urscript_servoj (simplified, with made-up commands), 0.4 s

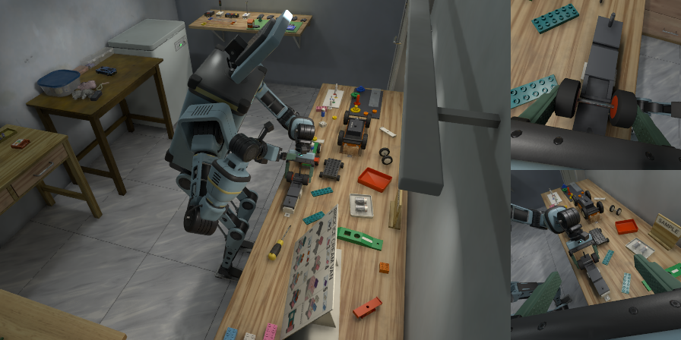R joints 35 57 37 138 -65 91 -15, 334 -290 352, 39 73 -56, 90 -42 9, 110. L joints 63 11 -58 108 -125 84 -23, 381 -88 59, -5 -56 -83, -100 9 0, 95. Torso joints 421. Base. Camera 526 -1294 1127, -21 74 -64, 97 24 -4
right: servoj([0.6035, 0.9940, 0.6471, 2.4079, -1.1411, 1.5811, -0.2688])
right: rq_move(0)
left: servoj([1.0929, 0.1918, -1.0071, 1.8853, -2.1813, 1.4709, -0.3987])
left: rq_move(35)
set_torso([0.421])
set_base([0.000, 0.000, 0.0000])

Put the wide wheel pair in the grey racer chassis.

left: servoj([1.0754, 0.1927, -1.0103, 1.8709, -2.1959, 1.4550, -0.4182])
left: rq_move(56)
